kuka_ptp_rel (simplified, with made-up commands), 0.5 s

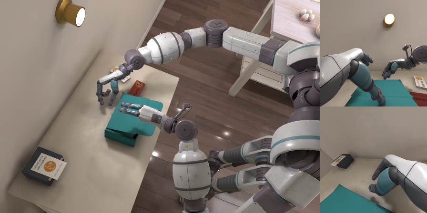R joints 77 30 -83 77 95 -30 36, 784 70 76, -28 70 -66, 96 25 -14, 7, tips 21 39 153, 24 77 155, 9 54 93. L joints 28 41 -39 134 -13 -69 87, 615 112 187, 58 -33 -75, -81 -37 -46, 119, tips 24 15 151, 30 -130 153, 6 -130 155. Torso joints 542. Base. Camera 504 646 1112, 2 -55 -84, -92 -34 20

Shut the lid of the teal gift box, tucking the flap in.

R: PTP_REL {A1 -0.66, A2 -1.54, A3 0.54, A4 -1.72, A5 2.05, A6 -1.86, A7 -3.85}
L: PTP_REL {A1 -0.89, A2 -0.40, A3 -0.40, A4 -0.50, A5 -1.17, A6 0.59, A7 0.37}
L: SET_thumb({thumb_x -3.5, thumb_y 1.8, thumb_z -1.5})
SET_torso({t1 0.8})
